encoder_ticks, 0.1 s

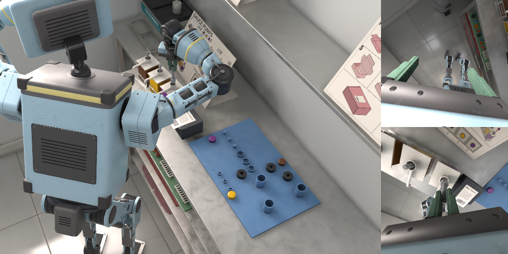R joints 119 48 -80 107 -85 102 62, 483 -239 254, 0 -1 -100, -4 -100 1, 11. L joints 137 53 -70 119 122 -115 75, 358 243 408, 0 0 -100, 0 -100 0, 110. Torso joints 418. Base. Camera -948 -633 1578, 64 14 -76, 22 -97 1
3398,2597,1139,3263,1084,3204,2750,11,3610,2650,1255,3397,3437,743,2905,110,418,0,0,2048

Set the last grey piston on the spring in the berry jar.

3389,2599,1126,3271,1074,3186,2752,8,3610,2650,1255,3398,3437,743,2905,110,418,0,0,2048
